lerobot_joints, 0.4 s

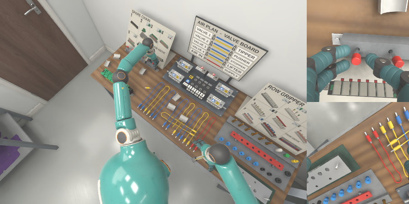R joints 126 39 -55 103 112 -108 8, 372 11 1088, 0 0 -100, 0 100 0, 126, tips 0 -75 146, 12 74 147, -12 74 147. L joints -35 107 40 53 -65 78 87, 365 748 930, 10 5 -99, -51 86 -1, 20, tips 0 19 146, 12 -18 147, -12 -18 146. Torso joints 406. Base. Camera 171 66 1905, 8 36 -93, 93 -35 -6
{"right_j1.pos": 126.3, "right_j2.pos": 39.2, "right_j3.pos": -55.5, "right_j4.pos": 102.8, "right_j5.pos": 112.2, "right_j6.pos": -108.4, "right_j7.pos": 8.3, "right_grip.pos": 100, "right_thumb_x.pos": 0.0, "right_thumb_y.pos": -74.9, "right_thumb_z.pos": 145.6, "right_index_x.pos": 11.5, "right_index_y.pos": 73.6, "right_index_z.pos": 146.7, "right_middle_x.pos": -11.5, "right_middle_y.pos": 73.6, "right_middle_z.pos": 146.7, "left_j1.pos": -35.2, "left_j2.pos": 107.1, "left_j3.pos": 40.4, "left_j4.pos": 53.3, "left_j5.pos": -65.1, "left_j6.pos": 77.9, "left_j7.pos": 87.0, "left_grip.pos": 16, "left_thumb_x.pos": 0.0, "left_thumb_y.pos": 18.7, "left_thumb_z.pos": 145.7, "left_index_x.pos": 11.5, "left_index_y.pos": -18.0, "left_index_z.pos": 146.6, "left_middle_x.pos": -11.5, "left_middle_y.pos": -18.5, "left_middle_z.pos": 146.3, "t1.pos": 405.7, "forward.pos": 0.0, "left.pos": 0.0, "turn_left.pos": 0.0}

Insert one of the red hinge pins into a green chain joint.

{"right_j1.pos": 126.3, "right_j2.pos": 39.2, "right_j3.pos": -55.5, "right_j4.pos": 102.8, "right_j5.pos": 112.2, "right_j6.pos": -108.4, "right_j7.pos": 8.3, "right_grip.pos": 100, "right_thumb_x.pos": 0.0, "right_thumb_y.pos": -74.9, "right_thumb_z.pos": 145.6, "right_index_x.pos": 11.5, "right_index_y.pos": 73.6, "right_index_z.pos": 146.8, "right_middle_x.pos": -11.5, "right_middle_y.pos": 73.6, "right_middle_z.pos": 146.8, "left_j1.pos": -35.1, "left_j2.pos": 107.1, "left_j3.pos": 40.4, "left_j4.pos": 53.3, "left_j5.pos": -65.1, "left_j6.pos": 77.9, "left_j7.pos": 87.0, "left_grip.pos": 4, "left_thumb_x.pos": 0.0, "left_thumb_y.pos": 9.6, "left_thumb_z.pos": 145.7, "left_index_x.pos": 11.5, "left_index_y.pos": -10.1, "left_index_z.pos": 146.6, "left_middle_x.pos": -11.5, "left_middle_y.pos": -12.3, "left_middle_z.pos": 146.3, "t1.pos": 405.7, "forward.pos": 0.2, "left.pos": 0.0, "turn_left.pos": 0.0}
